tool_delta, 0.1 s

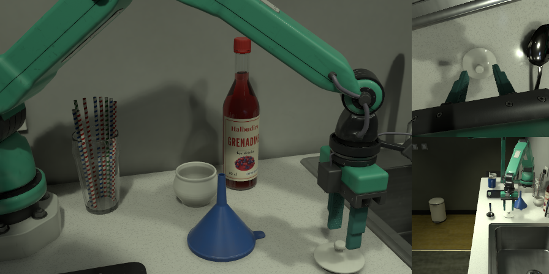R 206 409 624, 0 100 0, 25 0 -97, 45. Camera 468, 0 38 93, 100 1 0

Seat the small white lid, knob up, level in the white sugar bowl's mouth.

R500499502500500500500
